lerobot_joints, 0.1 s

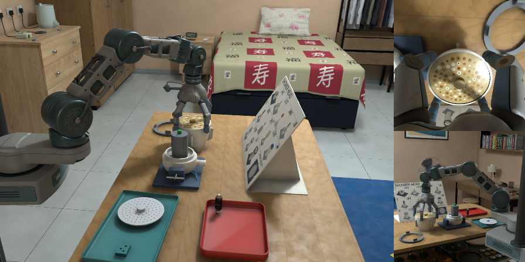R joints 3 -43 43 68 0 69 2, 595 307 100, 0 0 -100, 78 62 0, 137, tips 0 -78 158, 78 0 158, 0 78 158, -78 0 158. Torso joints 591. Base. Camera 554 -1037 675, 4 91 -41, 100 -4 1
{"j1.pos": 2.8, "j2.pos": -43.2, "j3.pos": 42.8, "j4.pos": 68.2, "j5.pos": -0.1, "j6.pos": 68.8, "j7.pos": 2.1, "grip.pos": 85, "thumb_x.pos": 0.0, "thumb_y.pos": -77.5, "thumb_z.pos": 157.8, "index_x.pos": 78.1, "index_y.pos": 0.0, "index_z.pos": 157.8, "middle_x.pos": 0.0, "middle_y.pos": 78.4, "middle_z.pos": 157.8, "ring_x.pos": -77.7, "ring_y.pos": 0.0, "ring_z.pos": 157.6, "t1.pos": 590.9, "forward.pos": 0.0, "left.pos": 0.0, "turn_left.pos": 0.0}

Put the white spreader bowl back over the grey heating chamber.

{"j1.pos": 2.8, "j2.pos": -43.2, "j3.pos": 42.8, "j4.pos": 68.2, "j5.pos": -0.1, "j6.pos": 68.9, "j7.pos": 2.1, "grip.pos": 74, "thumb_x.pos": 0.0, "thumb_y.pos": -54.9, "thumb_z.pos": 159.1, "index_x.pos": 42.5, "index_y.pos": 0.0, "index_z.pos": 158.2, "middle_x.pos": 0.0, "middle_y.pos": 42.7, "middle_z.pos": 158.2, "ring_x.pos": -42.1, "ring_y.pos": 0.0, "ring_z.pos": 158.0, "t1.pos": 590.9, "forward.pos": 0.0, "left.pos": 0.0, "turn_left.pos": 0.0}
